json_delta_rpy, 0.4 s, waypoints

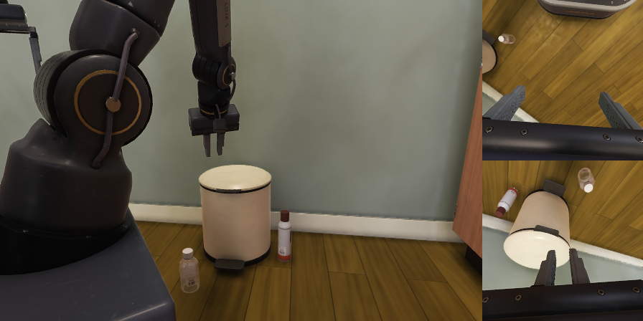R 332 -474 420, 47 -16 -87, 22 97 -6, 19. L 441 -64 622, 0 0 -100, 0 100 0, 110. Camera -346 -179 588, 85 -47 -26, -49 -87 -2

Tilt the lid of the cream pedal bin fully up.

{"right": {"position": {"x": 3.4, "y": -15.1, "z": -70.1}, "rotation": {"roll": -2.3, "pitch": -13.1, "yaw": -5.2}, "grip": 0.00}, "left": {"position": {"x": 0.6, "y": -0.3, "z": -0.5}, "rotation": {"roll": -0.1, "pitch": -0.1, "yaw": 0.0}}}
